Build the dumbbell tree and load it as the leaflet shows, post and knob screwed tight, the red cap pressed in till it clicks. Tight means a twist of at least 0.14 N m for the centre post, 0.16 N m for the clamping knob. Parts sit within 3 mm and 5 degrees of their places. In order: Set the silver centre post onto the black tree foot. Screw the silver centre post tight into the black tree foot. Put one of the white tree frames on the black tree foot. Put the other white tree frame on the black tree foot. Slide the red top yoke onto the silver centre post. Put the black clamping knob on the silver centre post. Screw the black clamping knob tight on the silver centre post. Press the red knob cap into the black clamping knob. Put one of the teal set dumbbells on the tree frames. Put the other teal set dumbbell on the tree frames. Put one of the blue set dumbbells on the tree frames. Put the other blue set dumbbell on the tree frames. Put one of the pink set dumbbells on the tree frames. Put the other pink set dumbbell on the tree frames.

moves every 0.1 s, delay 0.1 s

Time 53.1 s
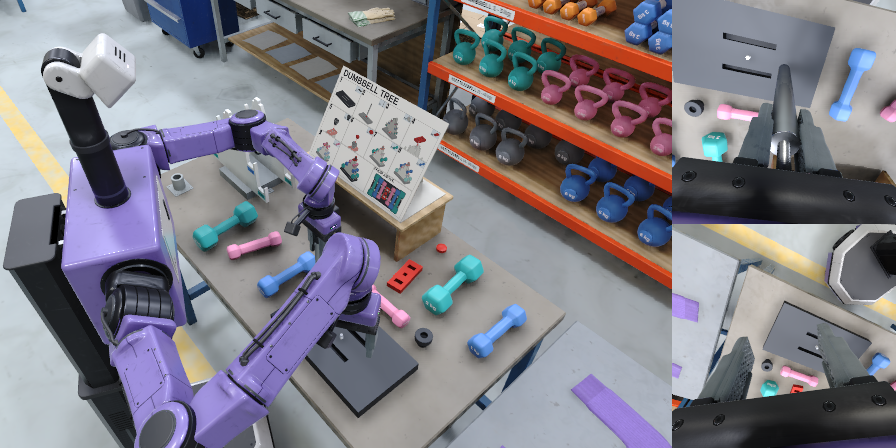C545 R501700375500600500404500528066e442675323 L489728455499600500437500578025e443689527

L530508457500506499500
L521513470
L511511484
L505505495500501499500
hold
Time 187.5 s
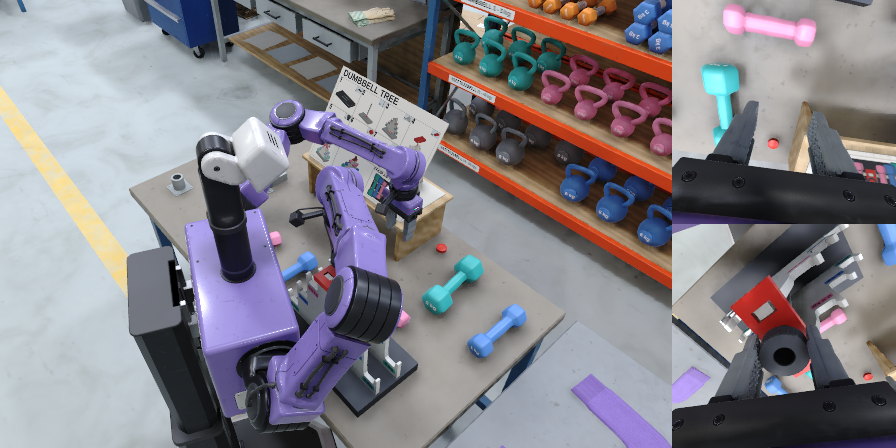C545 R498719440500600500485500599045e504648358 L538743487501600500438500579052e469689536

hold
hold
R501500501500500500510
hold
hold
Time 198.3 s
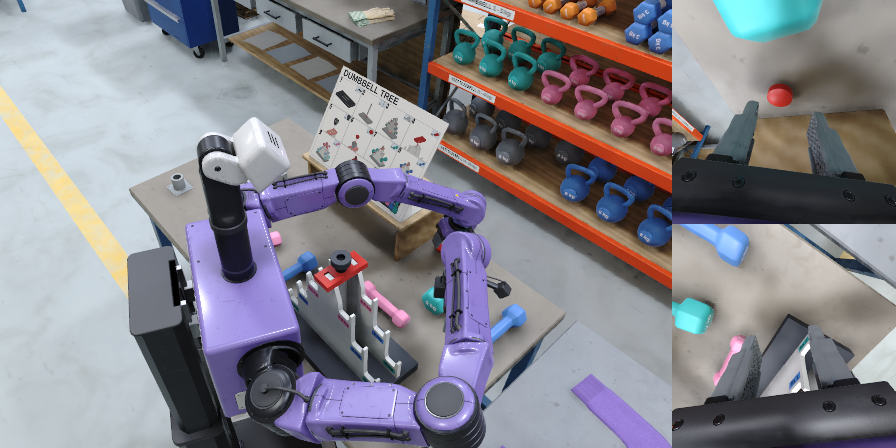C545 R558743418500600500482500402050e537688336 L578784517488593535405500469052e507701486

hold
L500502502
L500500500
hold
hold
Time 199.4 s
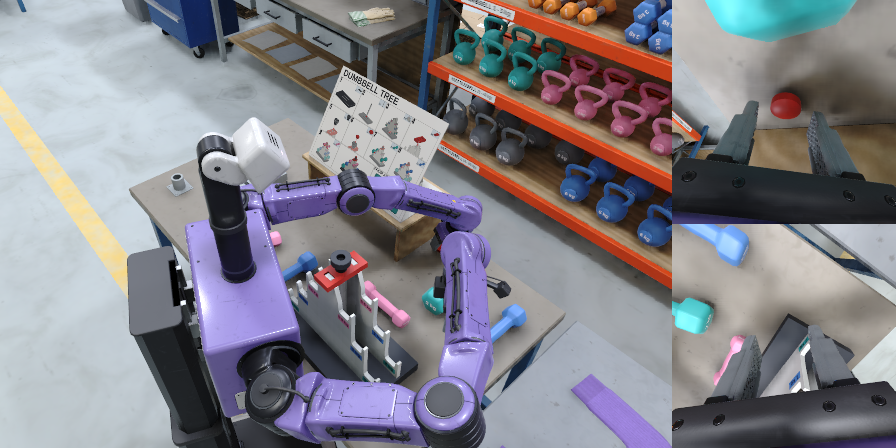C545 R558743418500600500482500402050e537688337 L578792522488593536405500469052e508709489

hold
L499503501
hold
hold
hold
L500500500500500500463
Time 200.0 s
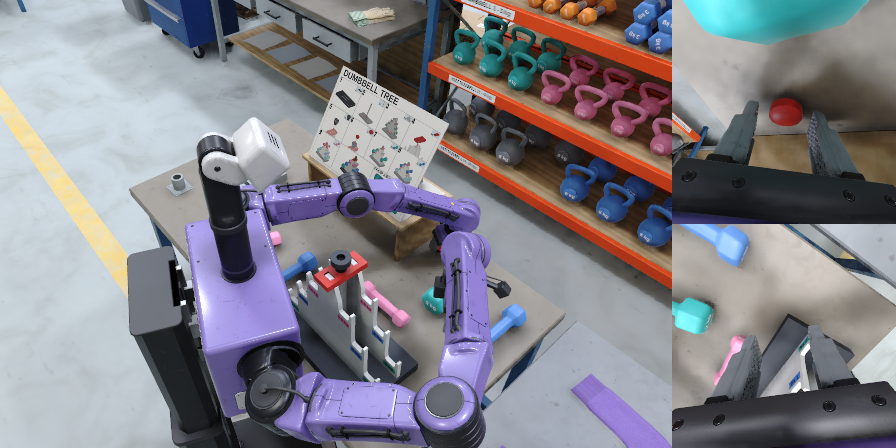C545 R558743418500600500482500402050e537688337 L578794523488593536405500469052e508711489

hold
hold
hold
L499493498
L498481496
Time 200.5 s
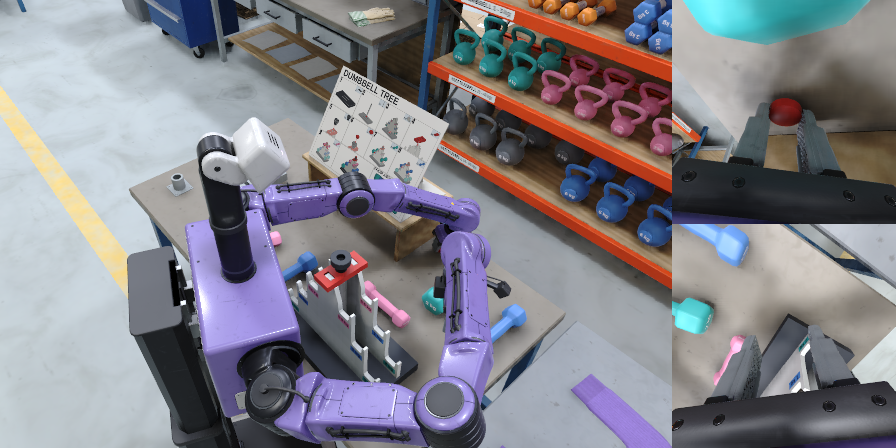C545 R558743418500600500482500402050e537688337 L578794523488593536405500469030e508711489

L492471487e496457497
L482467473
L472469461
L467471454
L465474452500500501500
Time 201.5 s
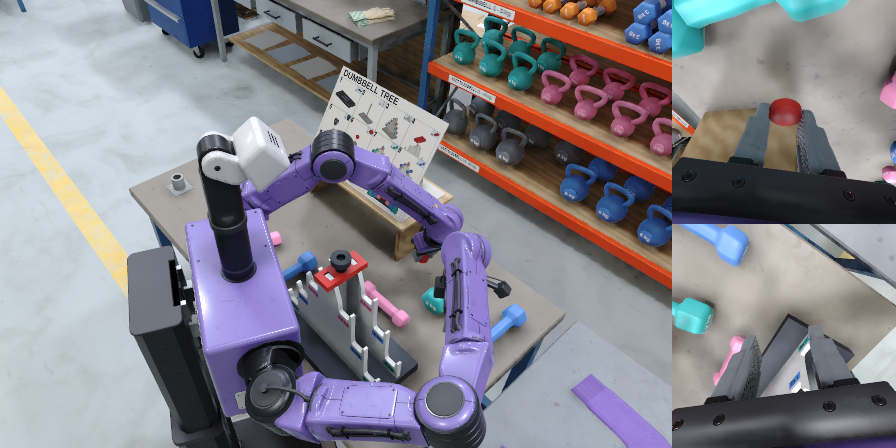C545 R558743418500600500482500402050e537688337 L555771491490593536405501469030e496670473

L468478455e476475487
L474481462e480480489
L482487474e487488495
L490494486
L497498495
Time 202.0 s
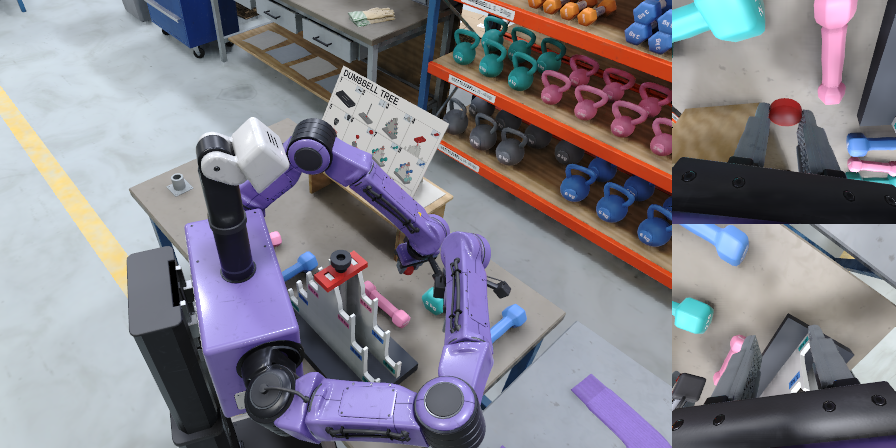C545 R558743418500600500482500402050e537688337 L543763474489592536405501469030e485659467

hold
hold
hold
R500498500 L500498500
R500492500e501495499 L500492500e500492501
R500484500e501486499 L500484500e500483501
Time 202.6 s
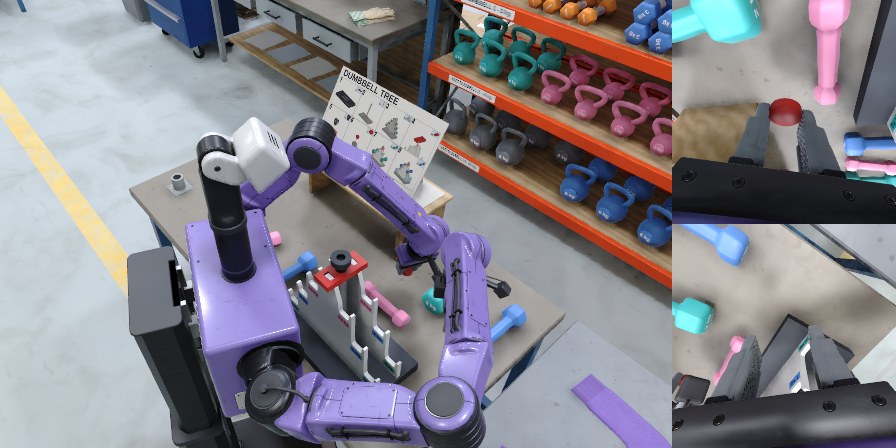C545 R558743418500600500482500402050e537688337 L542762473488593536405500469030e485659467

R499475500e500478499 L500475500e500476500
R499471500e499473500 L499471500e498473500
R499471500e499473500 L499470500e498473500
R500473500e500474500 L500473500e499474500
R500474500e500475500 L500474500e500475500
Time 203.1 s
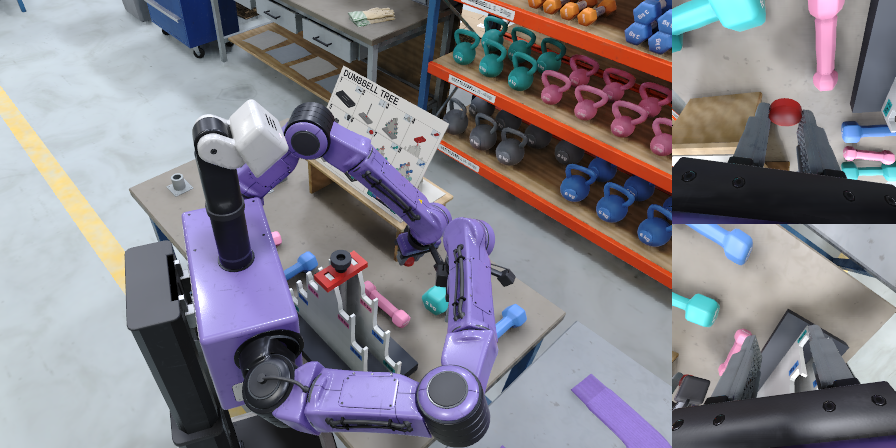C545 R558732418500600500482500402050e537679337 L542752473489593536405500469030e484649467

R500475500e500475500 L500475500e500475500
R500476500e500475500 L500476500e500476500
R500480500e501478500 L500481500e502478500
R500488500e501485500 L500489500e504485499
hold
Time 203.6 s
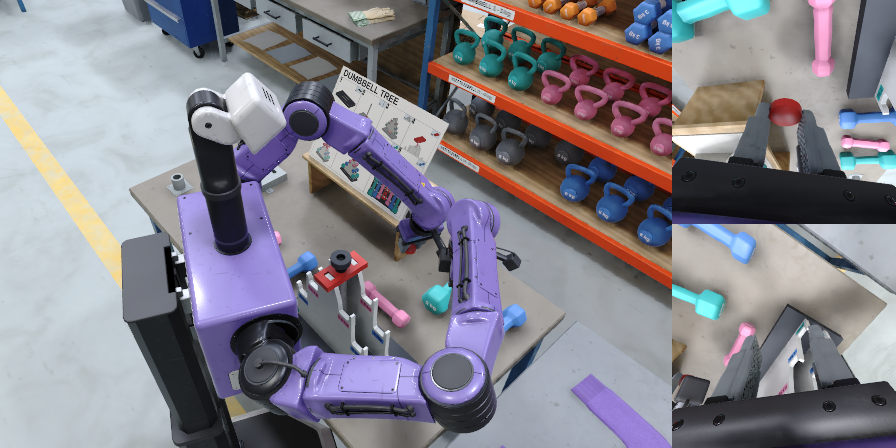C545 R558721418500600500482500402050e537668337 L542741473489593536405500469030e484638467

hold
hold
hold
hold
L499499500
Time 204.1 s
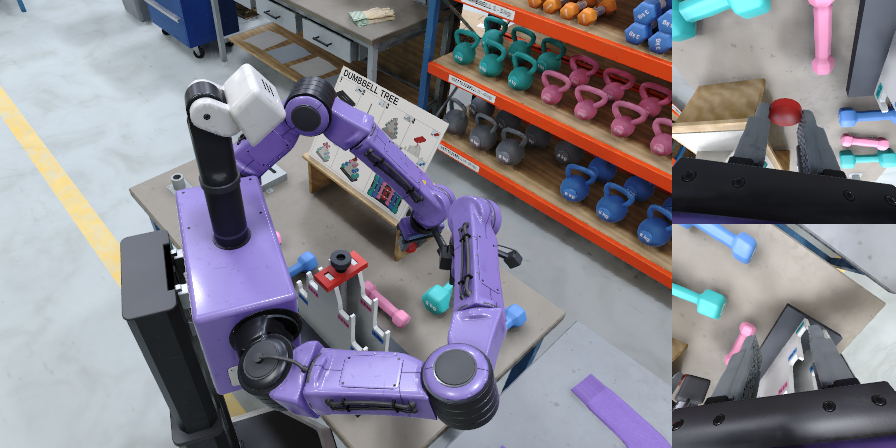C545 R558720418500600500482500402050e537666336 L542740473488593536405500469030e485636467

Le501500512
Le503501520
hold
hold
hold
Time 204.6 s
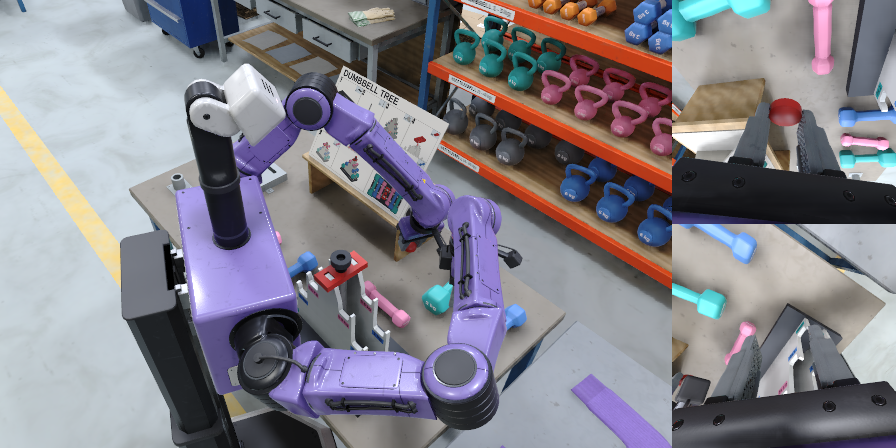C545 R558720418500600500482500402050e537666336 L542740474488593536405500469030e486636472

hold
hold
B499500508
B496500522
R499500502 B493500539
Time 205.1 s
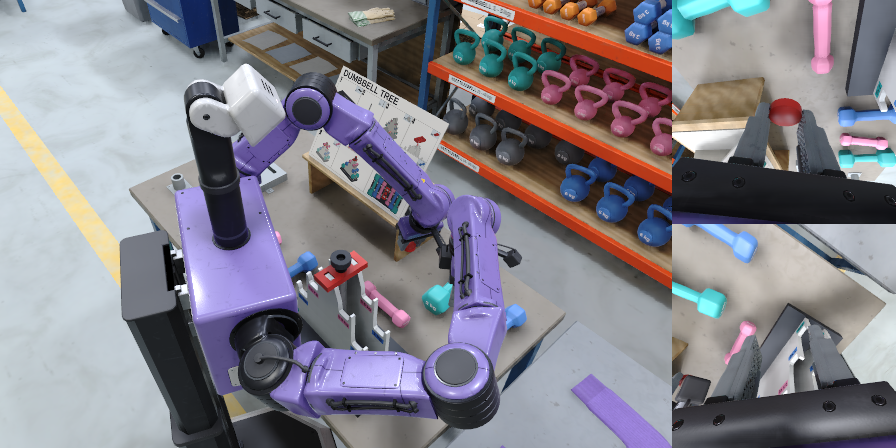C545 R558720419500600500484500401050e537666337 L541740474488592536405500468030e485636472

L498499502 B490500554
L497499503 B488499564
R498499502 B487499570
B488499569
B489499564
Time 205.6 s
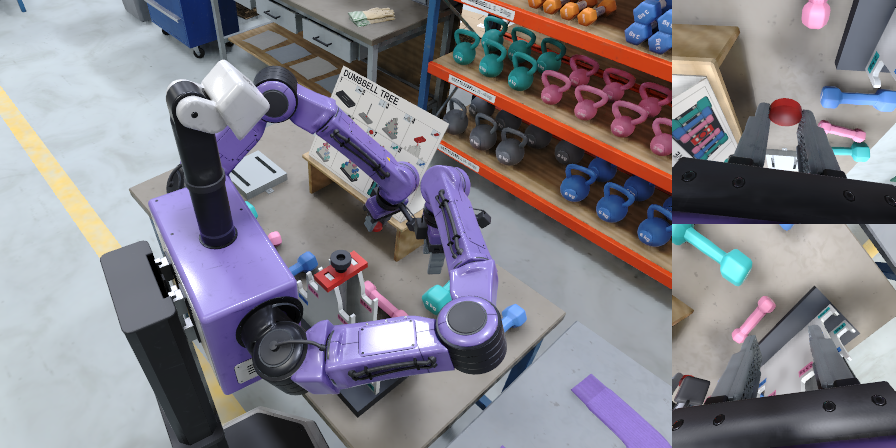C545 R548720443500600500505500400050e545666356 L519740494481593532415500448030e467636479

B490499555
L501500499 B492500542
R501500498 B495500525
hold
R503500498 L503500498
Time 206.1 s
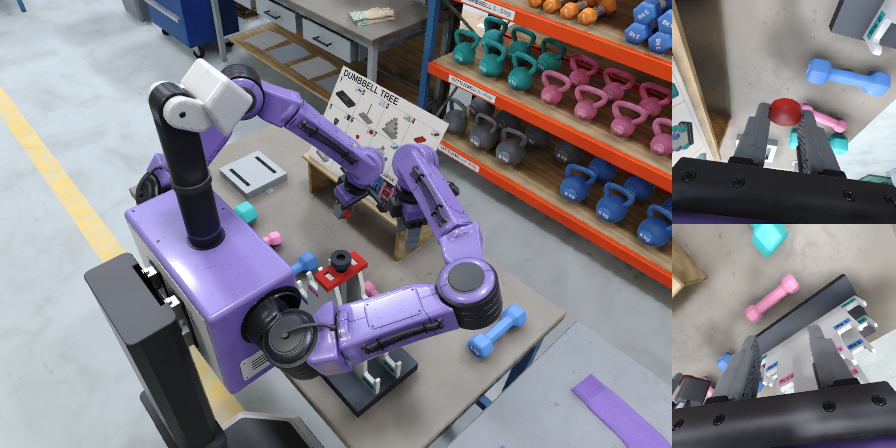C545 R537720459500600500521500402050e549666375 L501740504476593529424500435030e450636482

hold
hold
hold
hold
L491495494500505500500
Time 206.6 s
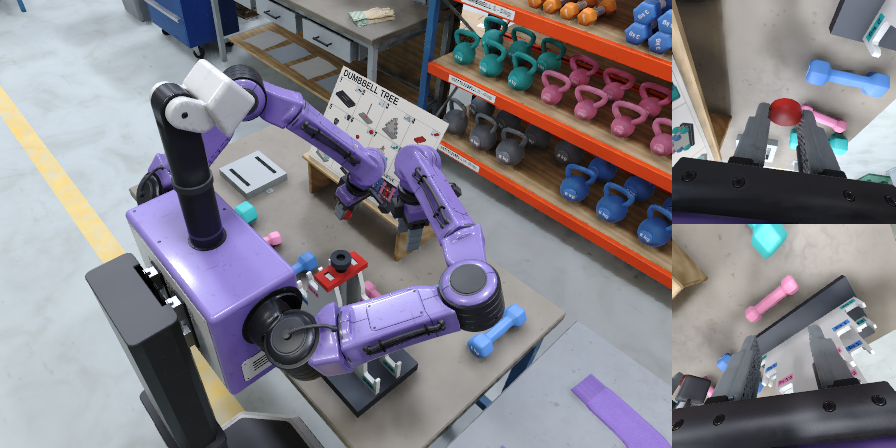C545 R538720458500600500521500402050e549666375 L502740504476593529424500436030e450636481

L483490486500510500500
L473483477500516500500
L467479473500519500500e461472490
L464477470500521500500e456473492
L465476469500522501500e455476494
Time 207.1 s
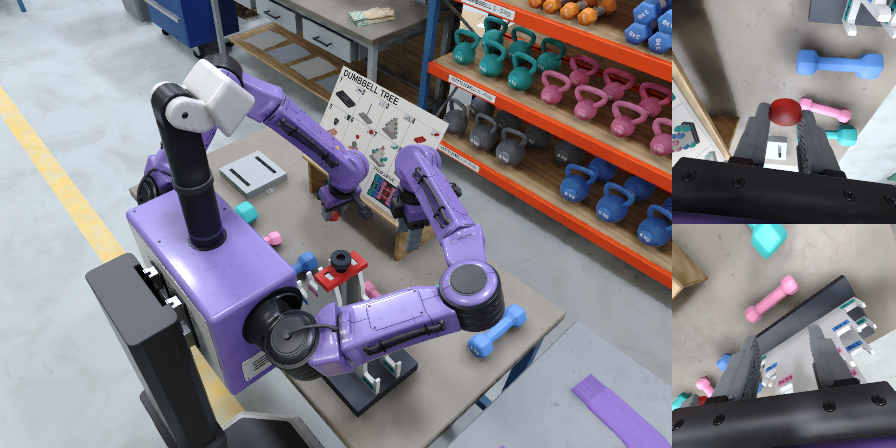C545 R538720458499600500521500402050e549666375 L493734496483593534412501453030e441628478

L469476468500522501500
L473475465499522501500e456484497
L478474461499522501500e459491510
L482472457499522501500e467498525
L491471455500522501500e481503531
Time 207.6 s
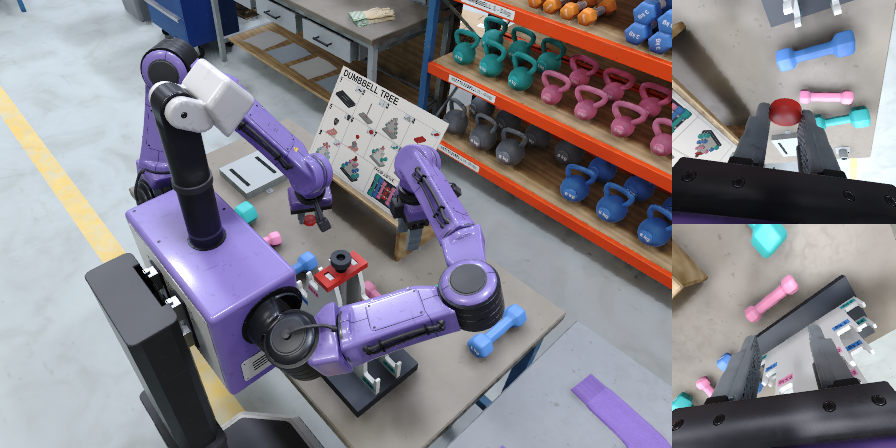C545 R538720458499600500521500402050e549666375 L479722480495593537401501486030e420619476

L500472455500522501500e495506527
L512475455500522501500e509507518
L521478455499522501500e517505507
L529481456499522500500e523504497
L534484457499522500500e527504491
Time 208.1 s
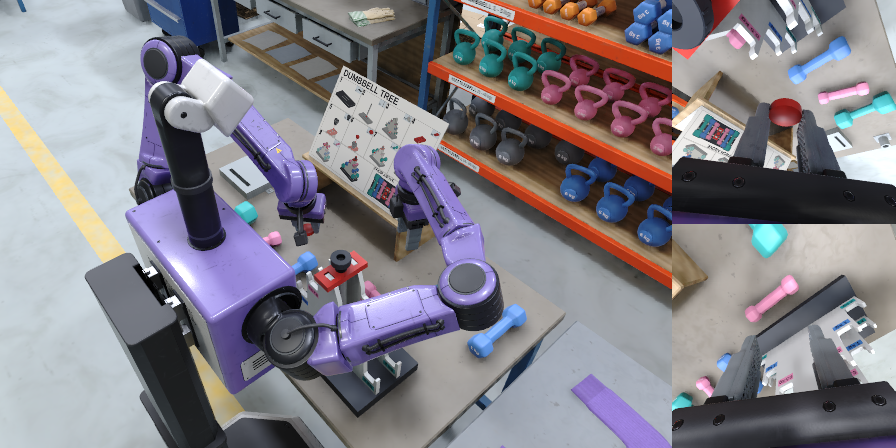C545 R538720458500600500521500402050e549666375 L482711460508593537402500521030e418621486

L538486458499523500500e531506489
L539489460499522500500e532508488
L532497469499517499500e528508490
L522506479500511499500e521508493
L511508489e512505496
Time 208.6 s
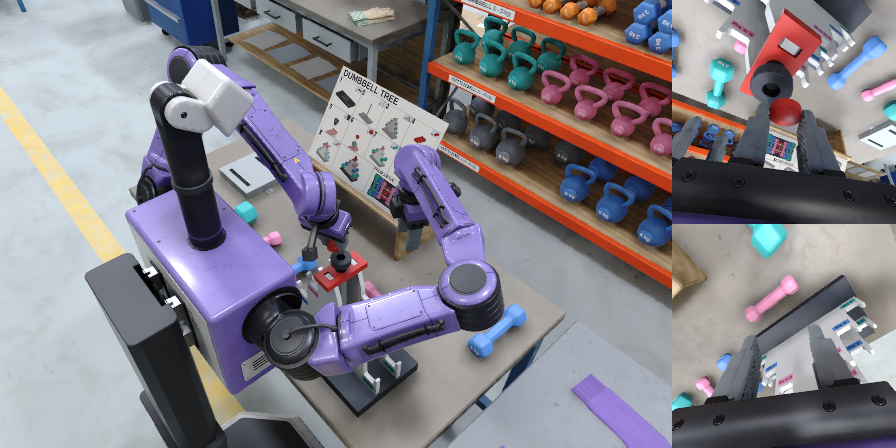C545 R538720458500600500521500402050e549666375 L497706443518593533413500550030e431624480

hold
hold
hold
hold
hold
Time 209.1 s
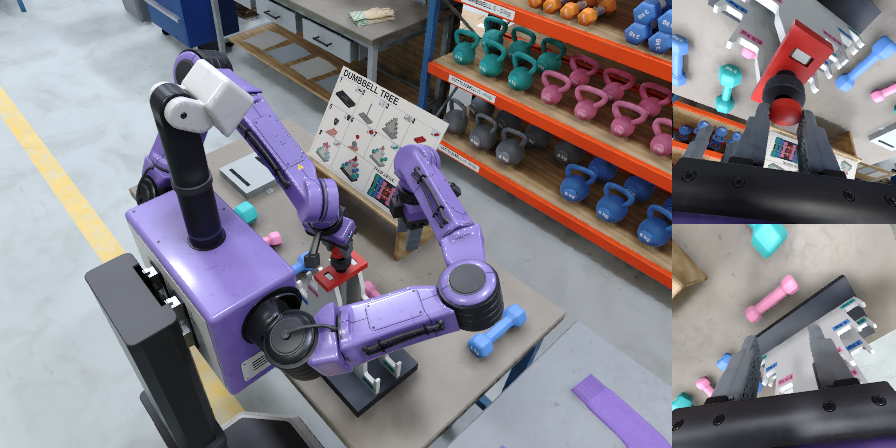C545 R538720458500600500521500402050e548666375 L499708441520593532415500552030e434625479

L502501501
L503502502500501500500
L503504501
L502505501
L501506500
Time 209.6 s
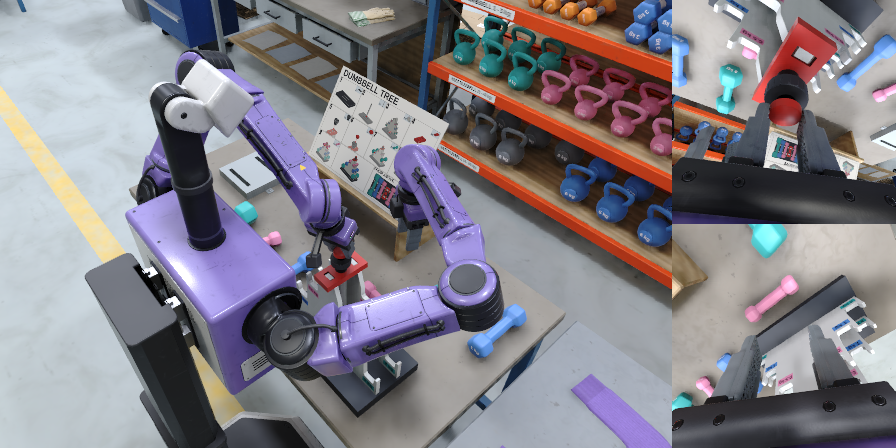C545 R538720458500600500521500402050e549666375 L500709441520593532415500553030e435625479

L500506500
L500507499
L500509500
L501508500
L500507500
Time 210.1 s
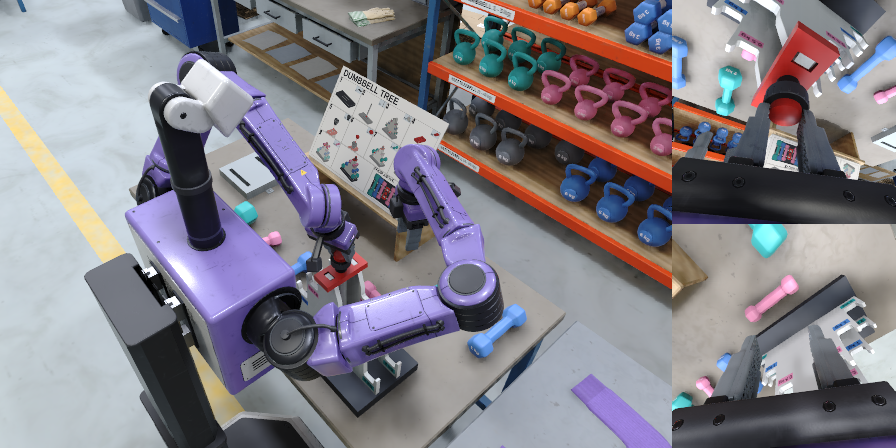C545 R538720458500600500521500402050e549666375 L500712441520593532415500553030e436626478

L500507500
L501507500499500501500
hold
hold
hold
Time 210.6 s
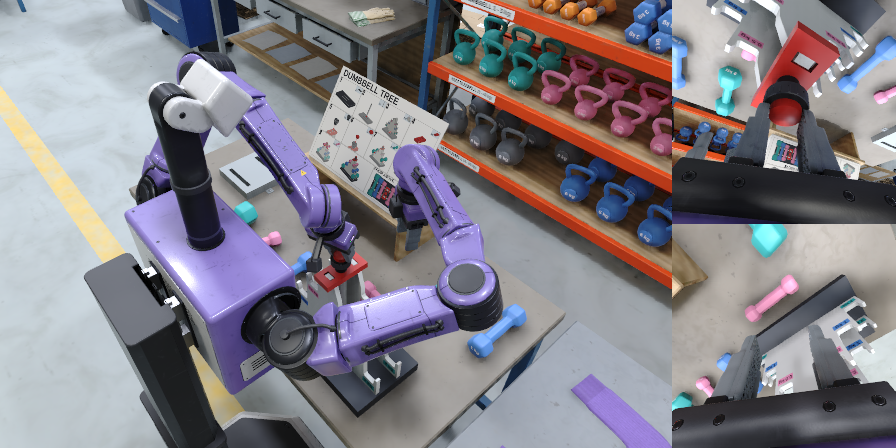C545 R538720458500600500521500402050e549666375 L500712441520593532415500553030e436626478

L500502500
L500499500
L501498500
hold
hold
hold
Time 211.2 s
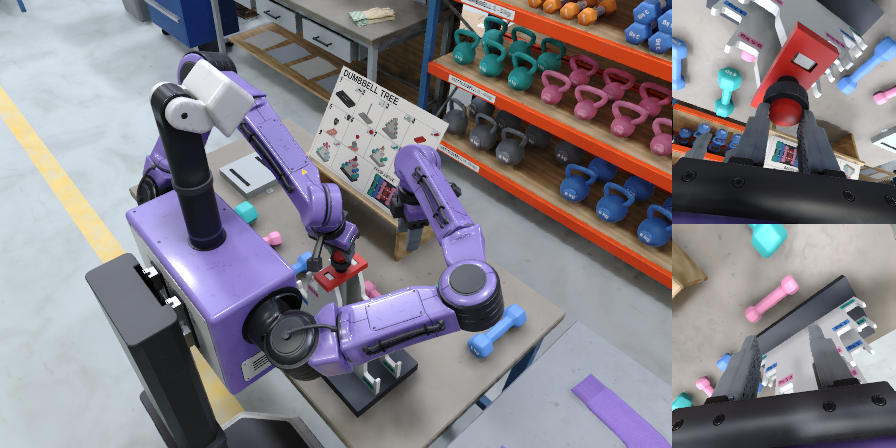C545 R538720458500600500521500402050e548666375 L500712441519593531415500553030e436626479

hold
L500500500
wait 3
L500500500500500500514
hold
hold
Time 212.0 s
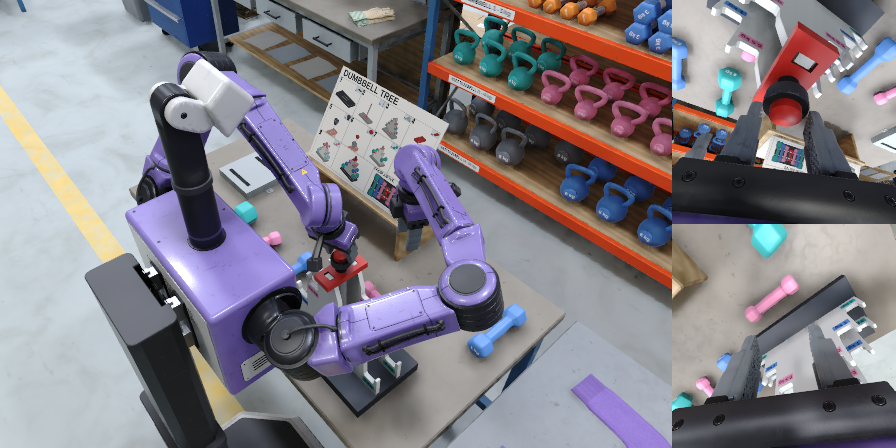C545 R538720458500600500521500402050e549666375 L500712441520593531415500553044e436626479

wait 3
R504509504499497497500 L500486501
R510519508497494495500 L500474504
R516531514495490491500 L500474517496503503500e488502526
R520538519494487489500 L498488532491506506500
R523543522493485488500 L490506544488509510500
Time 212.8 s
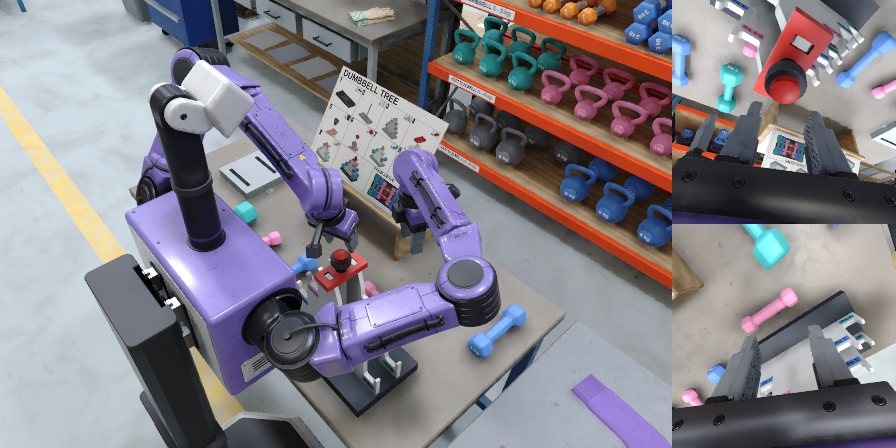C545 R542727461507600496529495404050e549668379 L500704444518594529416500555044e433625481

R524545523493485487500e497523532 L480520547486511511506e484525565
R523544522493485487500e496525531 L475532543486511511500e485532563
R522542519493485486500e494526530 L476539537487511510500e487536557
R522540519493485486500e493525529 L481539529489509509500e492534544
R523540519494485487500 L488533521491507508500e496529531
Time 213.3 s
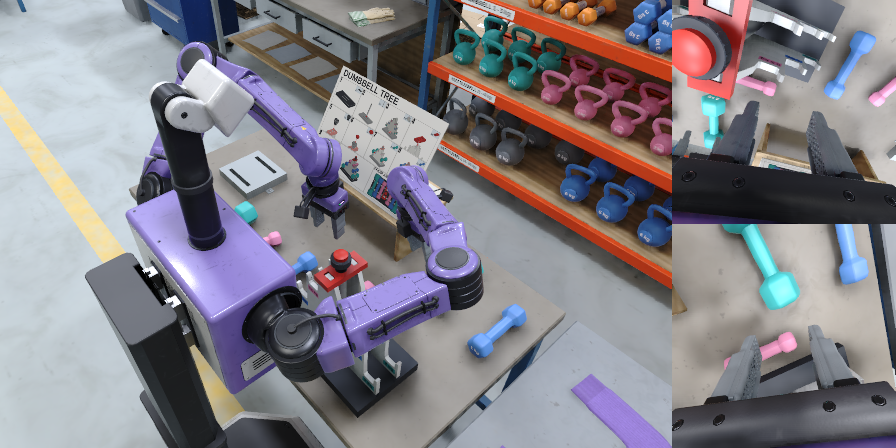C545 R553747471527595488547476415050e547678394 L492716463506600506427500568050e427637509

R524542521494484487500 L494521512495504505500
R524544522494484487500 L498510505
R524543522494484486500
R522541520494486487500
R519534515496489490500e486526519
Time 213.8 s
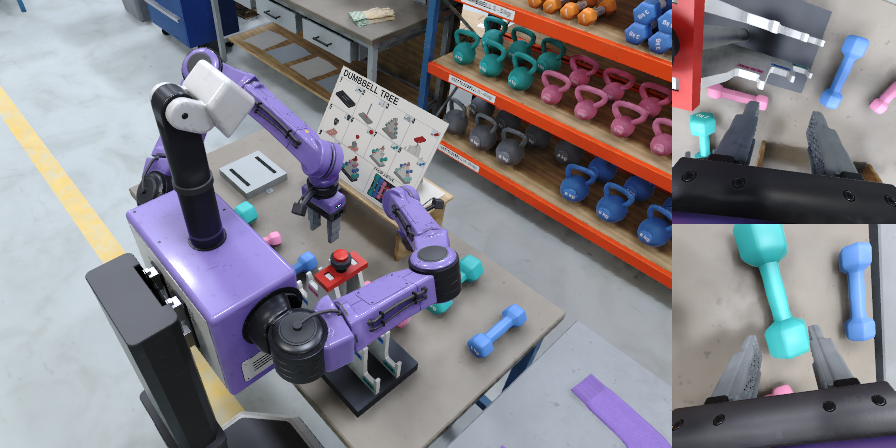C545 R564766480548587487559457432050e542690407 L490723468500600500430500572050e426644518

R516527510498493494500e490520511
R510516504e496512504
R505507501e499506501
R501501500500499499500
hold
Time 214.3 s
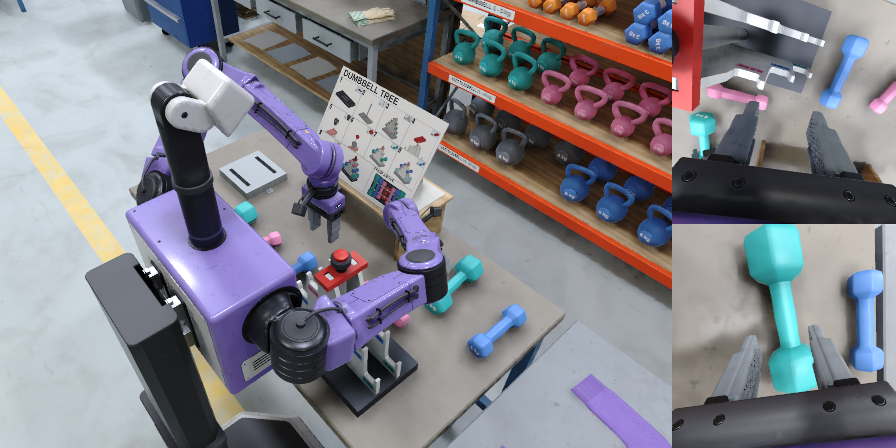C545 R569775483555583488561450438050e538698412 L490723468500600500430500572050e426644518

hold
R505504500
R509509499501500500500
R511512498
R510513498
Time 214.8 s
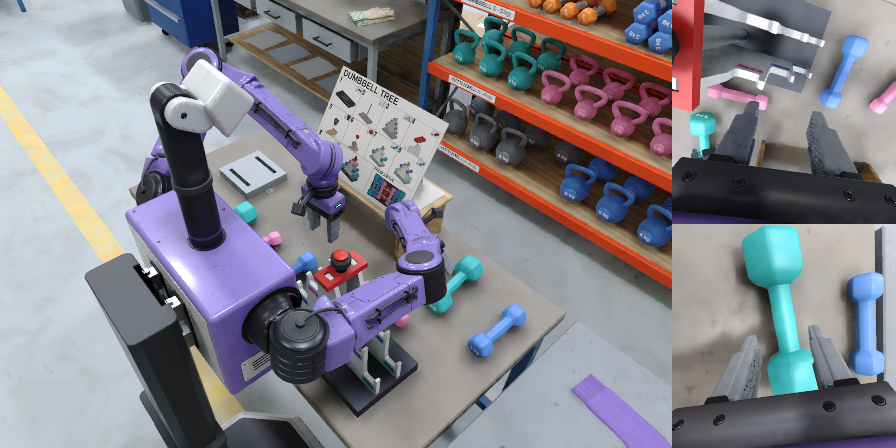C545 R571777483556582488561450438050e538699412 L490723468500600500430500572050e426644518

R510513498
R509514498500499500500
R509514498
R509513498
R509513498
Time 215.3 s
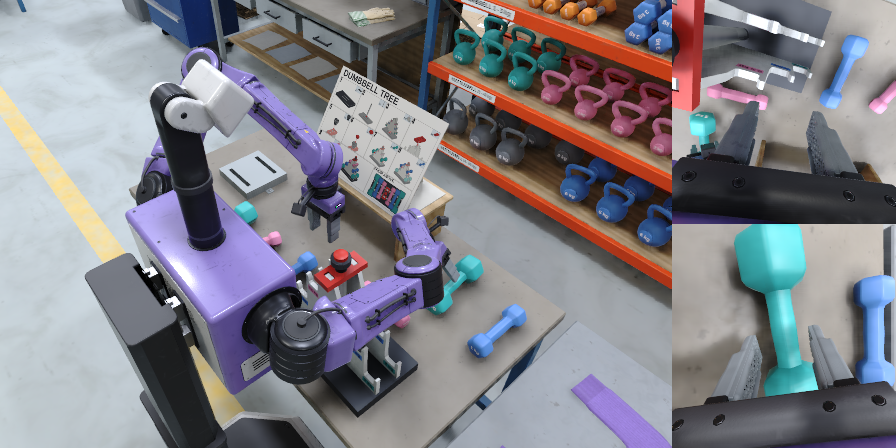C545 R575784482556582488561450439050e537702412 L490723468500600500430500572050e426644518

R509513498
R509514498
R509513498
R509513498
R508513498
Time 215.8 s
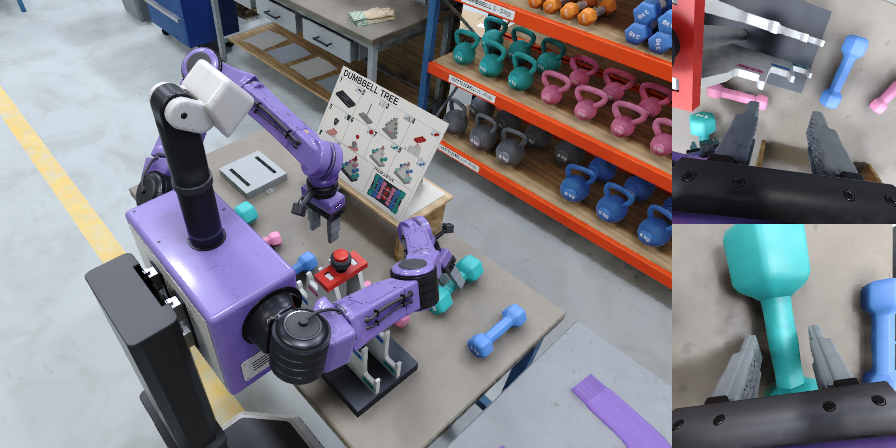C545 R579790481556582488561450439050e535706413 L490723468500600500430500572050e426644517

R506509499
Re498506499
hold
hold
hold
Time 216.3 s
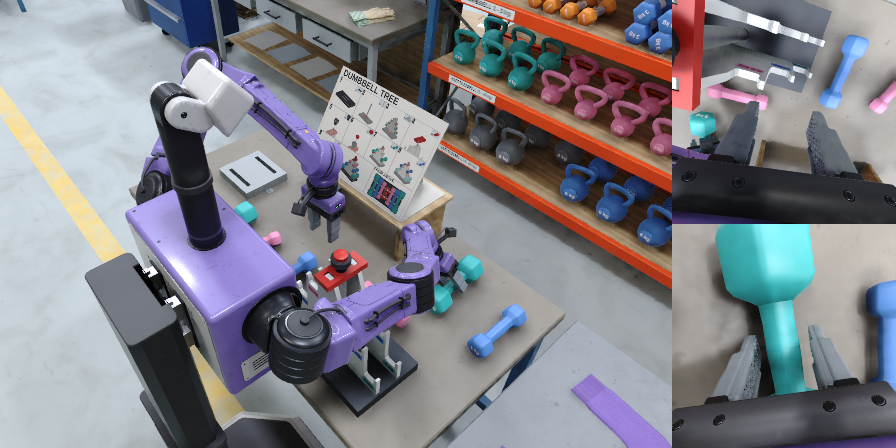C545 R581793481556582489561450439050e533709414 L490723468500600500430500572050e426644518

R500499500500500500465
hold
hold
hold
R500497500
R500486498
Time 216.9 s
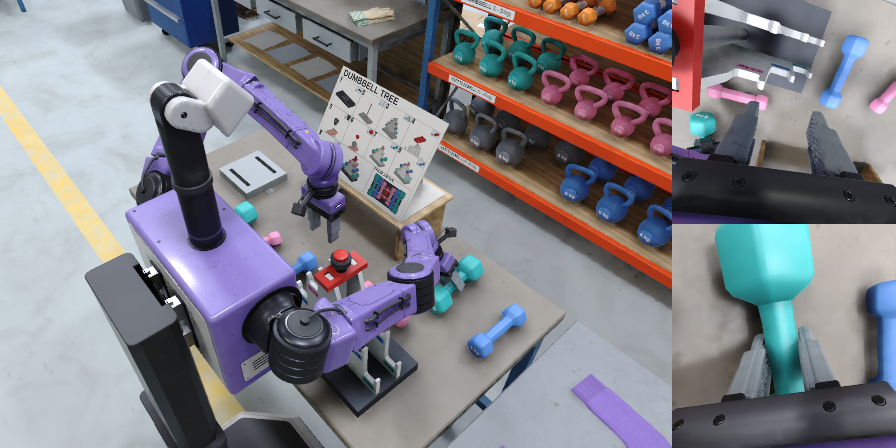C545 R581793480556582488561450439031e534709414 L490723468500600500430500572050e426644518

R499474496500501500500
R499467492500507500500
R497466489500513499500
R494466486500518498500
R494469486500520498500e503489499
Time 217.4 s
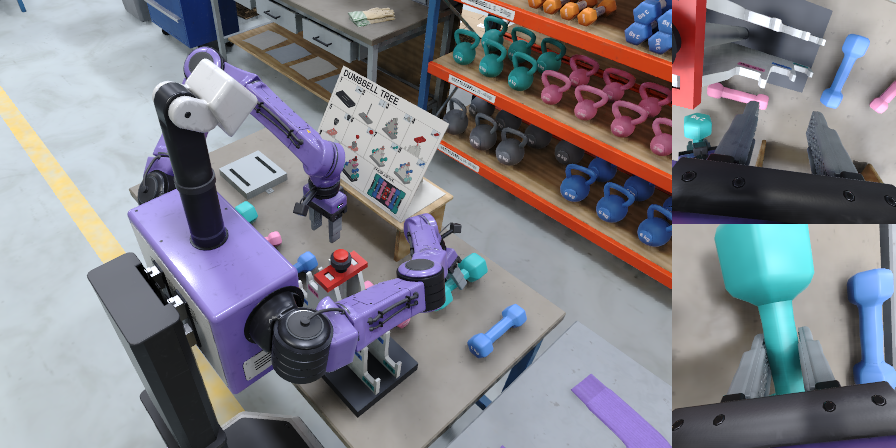C545 R581785477553583483555451433031e537704412 L490723468500600500430500572050e426644518

R495472484500522498500
R495477481500522499500
R494476479500522499500
R491476477500521499500
R489476475500521499500
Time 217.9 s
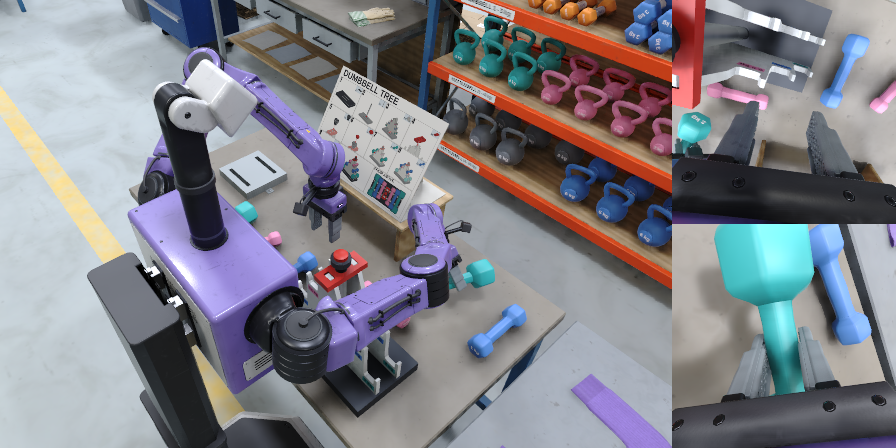C545 R578777469544583465528450418031e538700411 L490723468500600500430500572050e426644517

R488477474500521498500e510487488 L497499499
R487480475500522499500
R487483478499522499500
R488486482499522500500
R489487485499521499500
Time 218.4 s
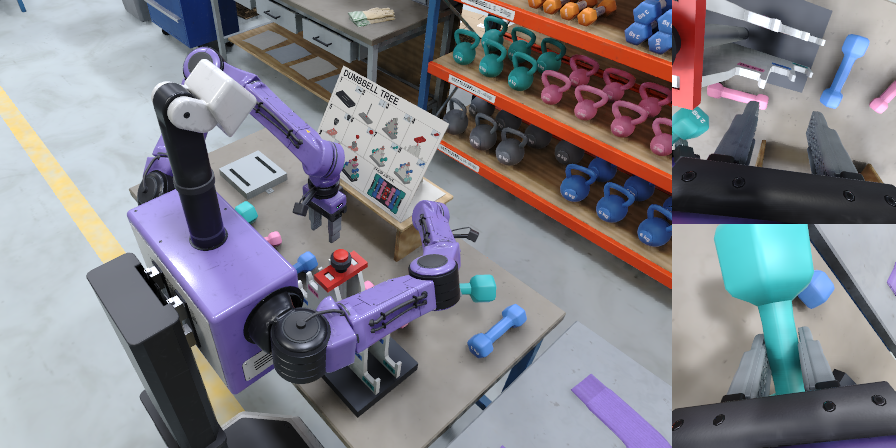C545 R573772457529583452498450413031e542696407 L490723468500600500430500572050e426644518

R489488486500521499500
R488489486500522499500
R487490484500522499500e504492494
R486489483500522499500e506492492
R484490481500521500500e508490488
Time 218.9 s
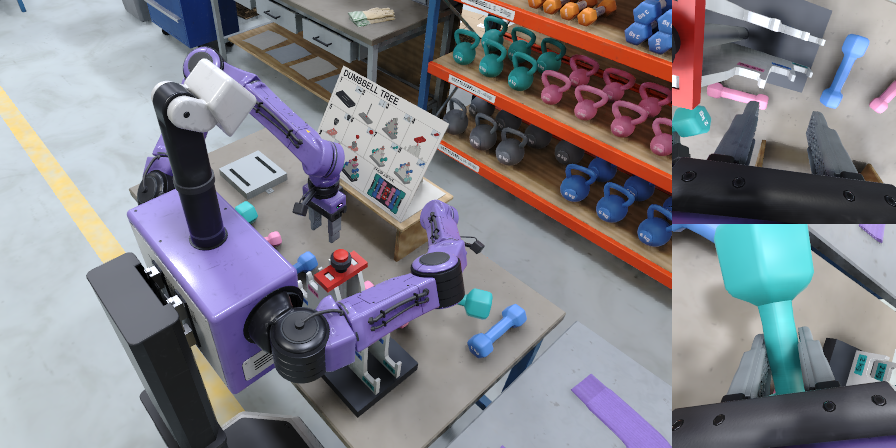C545 R567770450512582445468450419031e543693405 L490723468500600500430500572050e426644518

R483491480500522500500e508493486 Le499501500
R483491480499522500500e508492484 Le500500500
R483491480499522500500e508491483 Le500500500
R483491481500521500500e508489482 Le500500500
R483491481500522500500e508489480 Le500500500
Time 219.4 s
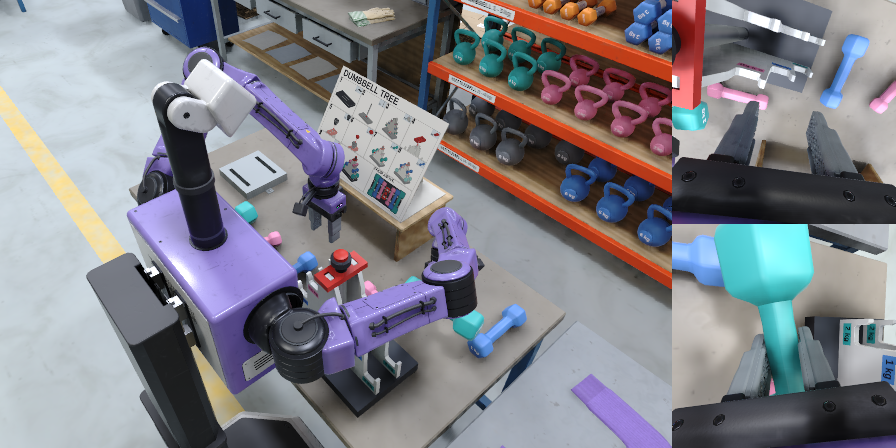C545 R560770441492582444442450435031e547690398 L490723468500600500430500572050e426644518

R482490481500522500500e508489479 Le500500500
R482491481499522500500e507490478
R483491482500522500500e506486477
R483491482500522500500e507492475
R483490482500522500500e506490472
